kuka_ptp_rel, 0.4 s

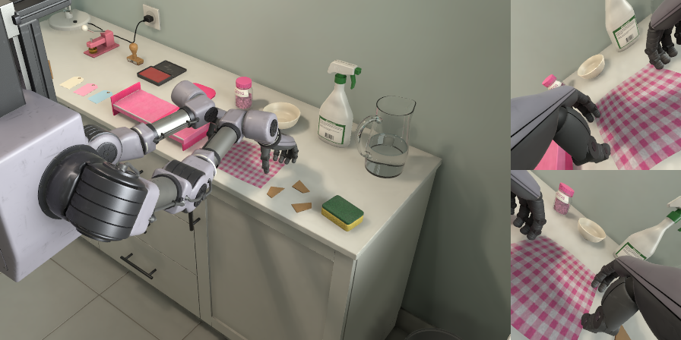R joints 48 -17 41 -16 -54 10, 722 -87 35, -1 2 -100, 100 7 0, 47, tips 15 16 124, 23 77 125, 5 78 125, -14 78 122, -35 79 109. L joints 47 -16 43 -17 -55 12, 718 94 35, -1 -2 -100, -100 3 1, 47, tips 15 -16 124, 23 -77 125, 5 -78 125, -14 -78 122, -35 -79 109. Torso joints 430. Base. Camera -388 -792 1058, 64 44 -62, 57 -82 1

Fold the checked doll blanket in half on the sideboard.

R: PTP_REL {A1 1.89, A2 0.16, A3 -7.66, A4 -1.38, A5 5.33, A6 2.68}
R: GRIP(47.8)
L: PTP_REL {A1 1.28, A2 0.25, A3 -6.47, A4 -1.14, A5 4.99, A6 2.25}
L: GRIP(47.7)
